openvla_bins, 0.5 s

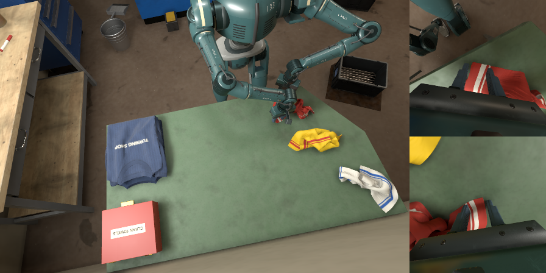R 393 -95 1123, 8 38 92, -95 31 -4, 38. L 441 -243 1177, 8 39 92, 86 43 -26, 39. Base. Camera 1843, -8 -38 -92

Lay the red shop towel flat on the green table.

128 129 131 128 128 128 89 128 129 131 128 128 128 89 128 128 128
